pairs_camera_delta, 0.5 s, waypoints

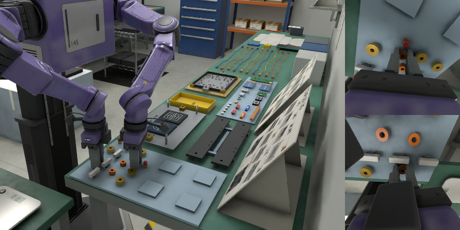R -238 148 990, -4 90 44, -19 42 -89, 19. L -117 150 997, -4 90 44, -19 42 -89, 19. Base. Camera 597, 4 -90 -44

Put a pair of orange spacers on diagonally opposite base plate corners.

R: position x=+6 y=-41 z=-11 grip=-9 | L: position x=+6 y=-41 z=-11 rotation rx=-0.1 ry=+0.0 rz=+0.0 grip=-10 | base forward=+0 left=+0 turn_left=+0.0
